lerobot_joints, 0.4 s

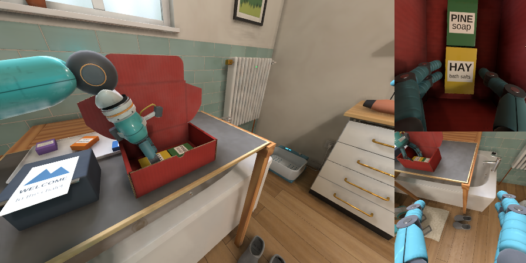R joints 22 62 19 94 100 -84 44, 482 -398 236, 45 63 -63, 82 -58 0, 126, tips 0 -75 146, 12 74 147, -12 74 147. L joints 49 46 -40 104 59 -81 91, 485 146 40, 19 -26 -95, -79 -62 1, 68, tips 0 43 145, 12 -42 147, -12 -41 146. Torso joints 469. Base. Head 4 27. Camera 199 6 279, 89 6 -46, 7 -100 0
{"right_j1.pos": 21.6, "right_j2.pos": 61.8, "right_j3.pos": 19.1, "right_j4.pos": 94.4, "right_j5.pos": 99.8, "right_j6.pos": -83.6, "right_j7.pos": 44.0, "right_grip.pos": 100, "right_thumb_x.pos": 0.0, "right_thumb_y.pos": -75.0, "right_thumb_z.pos": 145.6, "right_index_x.pos": 11.5, "right_index_y.pos": 73.7, "right_index_z.pos": 146.7, "right_middle_x.pos": -11.5, "right_middle_y.pos": 73.7, "right_middle_z.pos": 146.7, "left_j1.pos": 49.3, "left_j2.pos": 46.1, "left_j3.pos": -40.4, "left_j4.pos": 103.7, "left_j5.pos": 59.4, "left_j6.pos": -80.5, "left_j7.pos": 90.8, "left_grip.pos": 54, "left_thumb_x.pos": 0.0, "left_thumb_y.pos": 43.1, "left_thumb_z.pos": 145.4, "left_index_x.pos": 11.5, "left_index_y.pos": -41.7, "left_index_z.pos": 146.6, "left_middle_x.pos": -11.5, "left_middle_y.pos": -41.4, "left_middle_z.pos": 146.4, "t1.pos": 469.5, "forward.pos": 0.0, "left.pos": 0.0, "turn_left.pos": 0.0, "pan.pos": 3.9, "tilt.pos": 27.3}

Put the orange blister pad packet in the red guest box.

{"right_j1.pos": 21.6, "right_j2.pos": 61.8, "right_j3.pos": 19.2, "right_j4.pos": 94.5, "right_j5.pos": 99.8, "right_j6.pos": -83.6, "right_j7.pos": 44.1, "right_grip.pos": 100, "right_thumb_x.pos": 0.0, "right_thumb_y.pos": -74.9, "right_thumb_z.pos": 145.6, "right_index_x.pos": 11.5, "right_index_y.pos": 73.6, "right_index_z.pos": 146.8, "right_middle_x.pos": -11.5, "right_middle_y.pos": 73.6, "right_middle_z.pos": 146.8, "left_j1.pos": 50.6, "left_j2.pos": 50.0, "left_j3.pos": -35.3, "left_j4.pos": 111.5, "left_j5.pos": 63.4, "left_j6.pos": -85.0, "left_j7.pos": 95.2, "left_grip.pos": 54, "left_thumb_x.pos": 0.0, "left_thumb_y.pos": 43.7, "left_thumb_z.pos": 145.4, "left_index_x.pos": 11.5, "left_index_y.pos": -42.1, "left_index_z.pos": 146.6, "left_middle_x.pos": -11.5, "left_middle_y.pos": -41.7, "left_middle_z.pos": 146.4, "t1.pos": 469.5, "forward.pos": 0.0, "left.pos": 0.0, "turn_left.pos": 0.0, "pan.pos": 3.9, "tilt.pos": 27.3}
